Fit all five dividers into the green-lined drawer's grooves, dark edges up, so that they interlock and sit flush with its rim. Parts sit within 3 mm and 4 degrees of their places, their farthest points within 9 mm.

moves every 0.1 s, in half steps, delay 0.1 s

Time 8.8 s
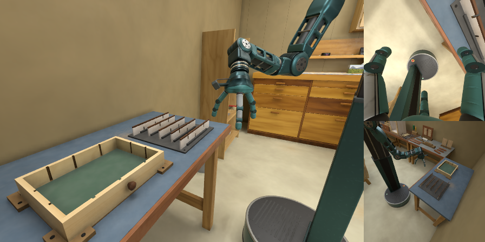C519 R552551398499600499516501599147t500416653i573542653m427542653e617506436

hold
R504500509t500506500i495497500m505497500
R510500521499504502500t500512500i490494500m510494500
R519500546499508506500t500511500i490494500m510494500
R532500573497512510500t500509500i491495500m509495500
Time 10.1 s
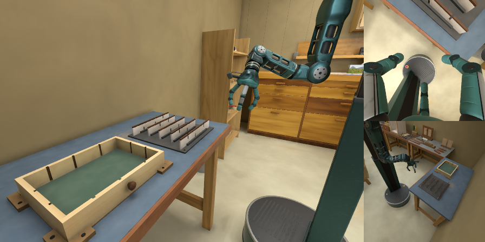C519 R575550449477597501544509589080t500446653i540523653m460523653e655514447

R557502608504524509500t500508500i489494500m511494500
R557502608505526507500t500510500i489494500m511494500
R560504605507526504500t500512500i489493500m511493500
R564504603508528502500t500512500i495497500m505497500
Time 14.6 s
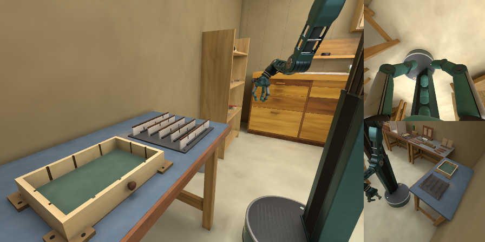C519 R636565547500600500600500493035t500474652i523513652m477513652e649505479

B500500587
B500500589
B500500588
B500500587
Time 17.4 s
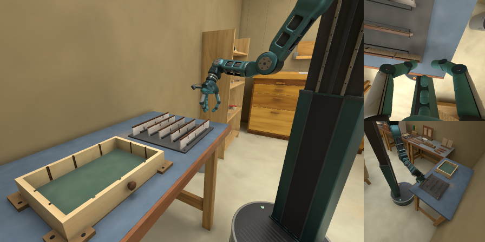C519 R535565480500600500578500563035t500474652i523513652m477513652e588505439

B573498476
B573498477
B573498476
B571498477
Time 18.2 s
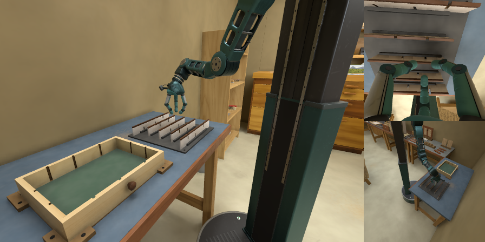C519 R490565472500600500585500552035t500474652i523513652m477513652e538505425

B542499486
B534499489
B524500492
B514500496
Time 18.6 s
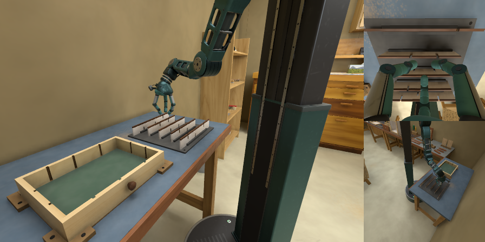C519 R477565472500600500588500548035t500474652i523513652m477513652e525505423

hold
R504498500
hold
hold
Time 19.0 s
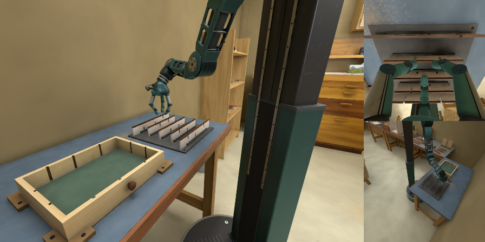C519 R476565471500600500588500548035t500474652i523513652m477513652e524505422

hold
hold
R498504499
R499508497
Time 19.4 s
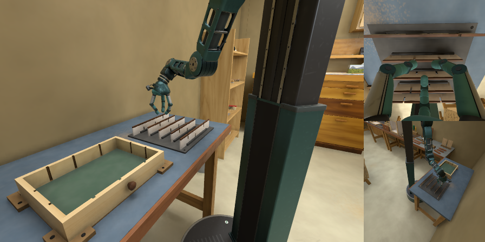C519 R476565471500600500588500548035t500474652i523513652m477513652e524505422

R497514496
R496520495500498500500
R494520495
R494518495500498500500
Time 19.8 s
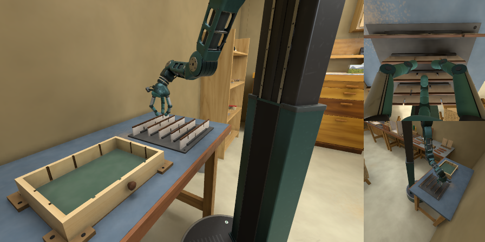C519 R475568471500600500587500549035t500474652i523513652m477513652e523505422

R496514495
R496510498
hold
hold
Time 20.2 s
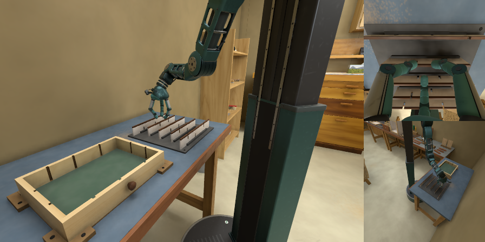C519 R474571470500600500587500549035t500474652i523513652m477513652e523504422

hold
R502506501
R503514504
R503522504
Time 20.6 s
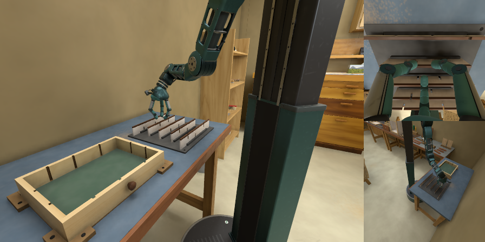C519 R474573470500600500587500549035t500474652i523513652m477513652e523504423

R503526504
R501526503
R499522502t500502500i498499500m502499500
R498516499t500504500i496498500m504498500
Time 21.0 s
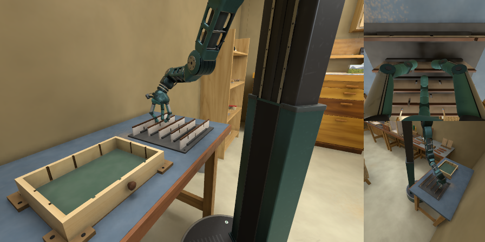C519 R475578471500600500587500549035t500474652i522513652m478513652e522503424

R501512498t500504500
R500506500t500504500i496498500m504498500
Rt500504500i496498500m504498500
Rt500504500i496498500m504498500
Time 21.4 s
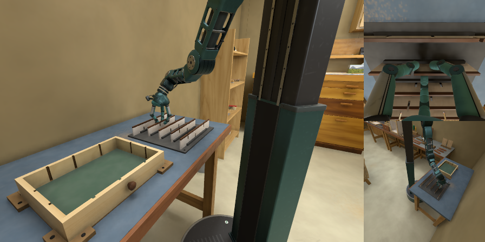C519 R475579471500600500587500549023t500480652i517510652m483510652e522503425

Rt500504500i496498500m504498500
Rt500504500i496498500m504498500
Rt500504500i496498500m504498500
Rt500504500i496498500m504498500
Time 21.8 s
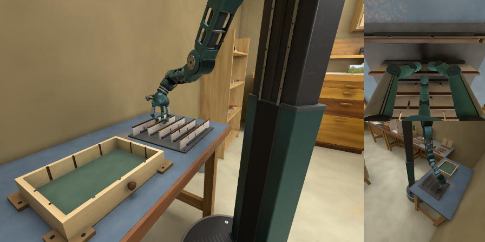C519 R475579471500600500587500549013t500485652i513507652m487507652e522503425

Rt500504500i496498500m504498500
R501496498t500504500i496498500m501500500
R501492498t500505500i495497500
R500484500t500505500i499500499m500500499
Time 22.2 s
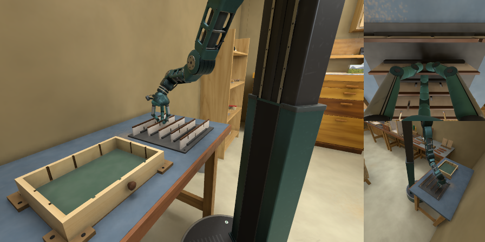C519 R475578471500600500587500549007t500490653i509505653m487508653e522503424

R500478500t500504498i494497497m508495496
R500476500t500512492i483490488m521488488
R501480498t500520485i473484478m530482477
R500486500t500522484i472484475m533481473
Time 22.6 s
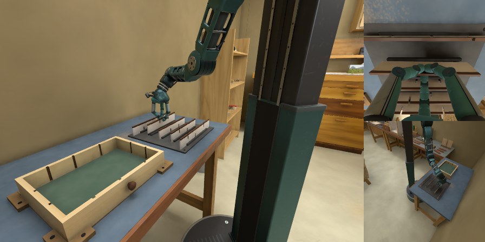C519 R475574471500600500587500549001t500493650i506503651m488507653e523504423

R500494500t500521486
hold
Rm532482474
R498500499
R488494492503496499500
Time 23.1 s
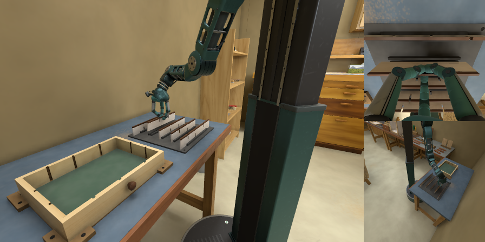C519 R475573471500600500587500549001t500494650i506503650m488507652e523504423

R478484482504490500500
R459472461508480502500
R442460443513472505500
R428454429515464506500
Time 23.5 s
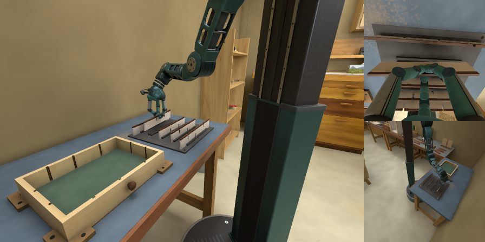C519 R465567462497600508578497562001t500494650i506503650m488507652e521506418

R423452427516460508500
R418454424513456509500
R418458424511452510500
R414464427509450514500
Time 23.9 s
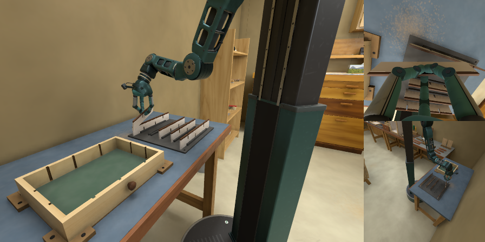C519 R450559449489598515558494581001t500494650i506503650m488507652e516506411

R414470427507448513500
R414478427505446512500
R416482427506442510500
R418486433510438507500
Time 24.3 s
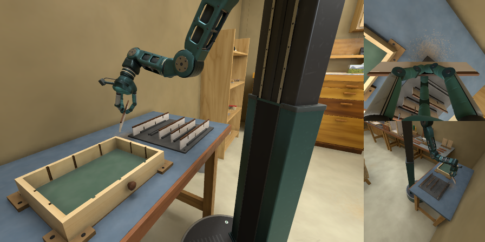C519 R432554434476596513524493597001t500494650i506503650m488507652e507503410

R422488437512434506500
R430492439514430503500
R440494442518428500500
R450492445519426498500
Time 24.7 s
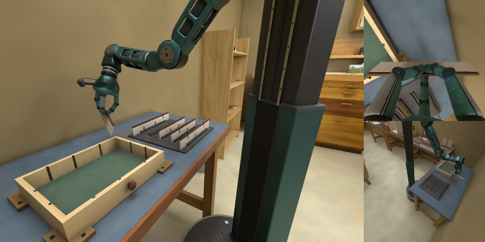C519 R417552421468594509475482595001t500494650i506503650m488507652e492495408

R460492446519426498500
R471494447521426498500
R478496446521424498500
R485498445523424498500
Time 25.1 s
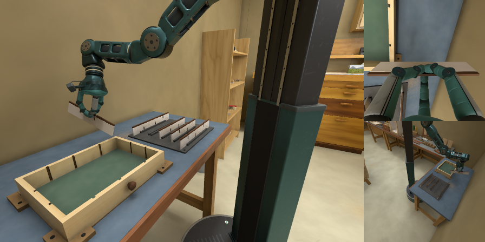C519 R410551410466594505430471566001t500494650i506503650m488507652e481486403

R492500446522424500500
R498504447523424498500
R502504449521424498500
R509506448521424498500
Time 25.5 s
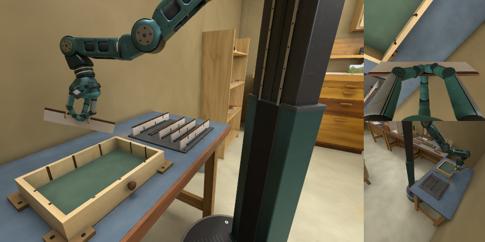C519 R409552397465594500407465508001t500494650i506503650m488507652e478484394

R512508450521424498500
R517510450521424498500
R521508450521424495500
R527510451519424494500
